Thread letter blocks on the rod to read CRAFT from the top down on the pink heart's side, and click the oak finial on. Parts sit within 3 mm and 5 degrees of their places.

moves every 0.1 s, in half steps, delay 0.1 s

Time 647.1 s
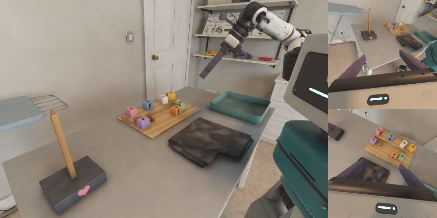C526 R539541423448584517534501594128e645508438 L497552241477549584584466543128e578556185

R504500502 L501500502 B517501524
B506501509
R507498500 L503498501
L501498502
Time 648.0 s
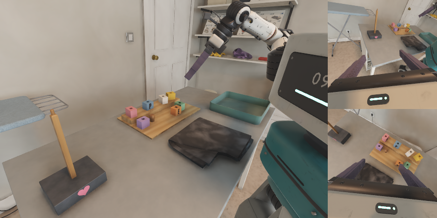C526 R527541419447584514528501596128e627509440 L495552235472549582581466548128e579556183

R467516503500508500460
R443528506500516500460
R426536512501522502500
R411544516502528503460
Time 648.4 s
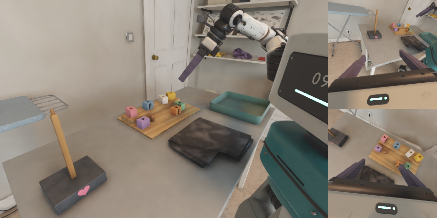C526 R520544420448584518534501594124e618507444 L495551235472549582581466548128e579556183

R407546520502534503465
R410548521502536503500
R417548521502538503500
R427544523504538502500e382576482
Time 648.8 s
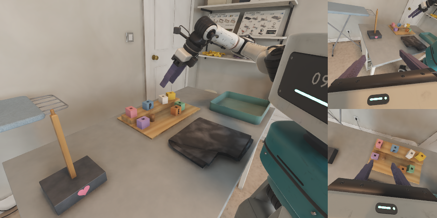C526 R501554424453583530555501584068e589518450 L495552235472549582581466548128e579556183

R434540523504538502500
R442538520504540502500
R450538518504540502500
R455536518504538502500e435524469
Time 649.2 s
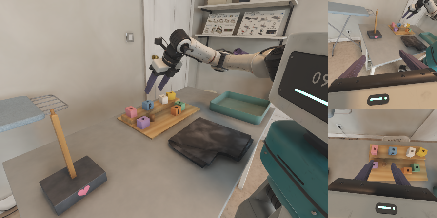C526 R488563429461582541574501567068e566532445 L495552235472549582581466548128e579556183

R461534516504538502500e440506470
R466530513504538502500e447494473
R470530509504536502500e448490471
R475530505504536502500e453486472
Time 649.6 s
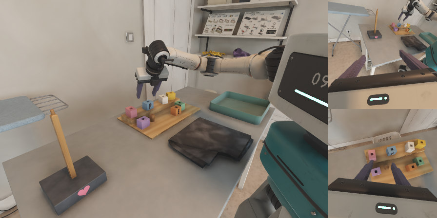C526 R478572432477581554592500539068e553535438 L495552235472549582581466548128e579556183

R480530502503536501500e454488469
R484528500503538501500e454488467
R486528497503538501500e455486464
R489526493503536501500e457482463
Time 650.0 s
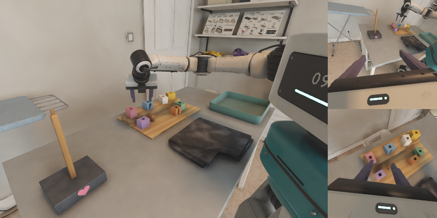C526 R473578433493580560599500511068e542533431 L495552235472549582581466548128e579556183

R489526490503536501500e457484458
R491526485501536502500e457486456
R493526481500536500500e460488452
R494524478502536499500e457486444
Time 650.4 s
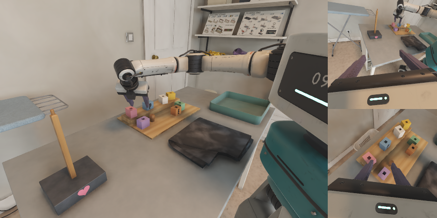C526 R471584431510579561599500483068e532529422 L495552235472549582581466548128e579556183

R495524475502538499500e458494437
R494522471503536501500
R495522468503536501500
R496520470502532499500
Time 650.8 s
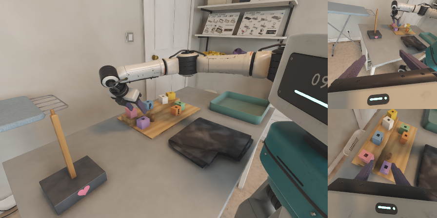C526 R469589426528578557590500456068e522528408 L495552235472549582581466548128e579556183

R495518473502526499500
R493516476500520500500
R496510481500516500500e480506388
R500504488e488504418
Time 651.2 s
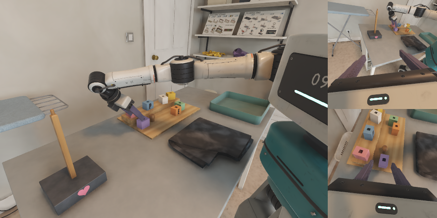C526 R469593420539577551579500439068e516531389 L495552235472549582581466548128e579556183

R502502496502502499500e497500472
hold
hold
R503510505e505502536
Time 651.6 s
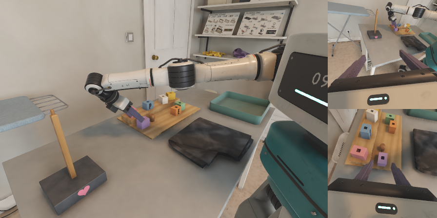C526 R469594418542577548576500435068e514532379 L495552235472549582581466548128e579556183

R510520513e511506566
R522534524500502500500e514514573
R523540526
R523542526
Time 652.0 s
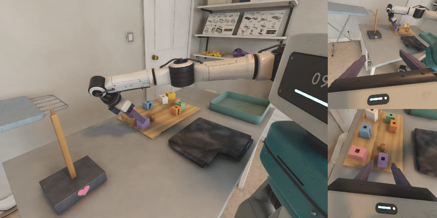C526 R471598421542576549576500435068e516533390 L495551235472549582581466548128e579556183

R519538524
R516530519
R513520513
R507512508
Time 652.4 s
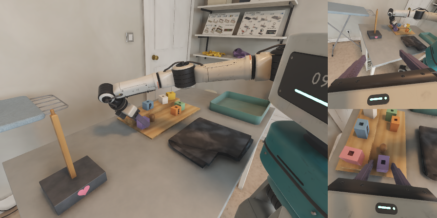C526 R475606426542577549575500434068e519537398 L495552235472549582581466548128e579556183

hold
hold
R499498498500500500460
R500498500500500500460
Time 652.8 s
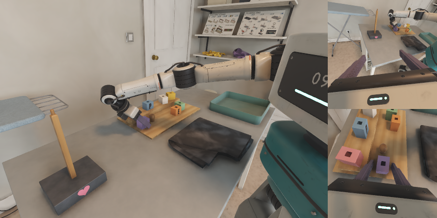C526 R476608427542577549575500434068e520538400 L495552235472549582581466548128e579556183

R500500500500500500460
R500500500500500500472
hold
hold
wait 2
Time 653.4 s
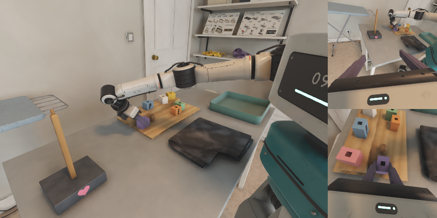C526 R476607427542577549575500434040e520537400 L495552235472549582581466548128e579556183

R500484500
R498464501500498500500
R495438503500496500500
R490424506500490500500
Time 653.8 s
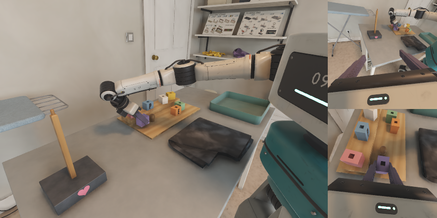C526 R475604427541577549576501435040e520536402 L495552235472549582581466548128e579556183

R475430513500478500500
R463446520501470497500
R456460519501466497500
R452468517500462500500
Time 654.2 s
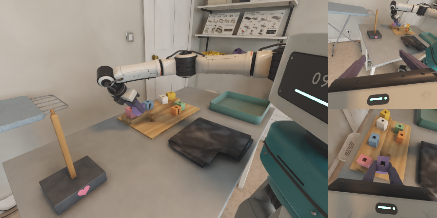C526 R470589429534577554585500447040e521528405 L495551235472549582581466548128e579556183

R452472513501462502500
R450472509501462502500
R446472504500462500500
R444470501500462500500
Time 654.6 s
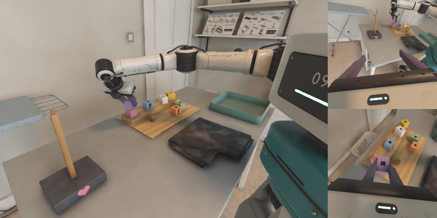C526 R458582432515577563597500477040e521524406 L495552235472549582581466548128e579556183

R447472497500462500500
R448472494501462502500
R447472490501464502500
R447472485500464500500
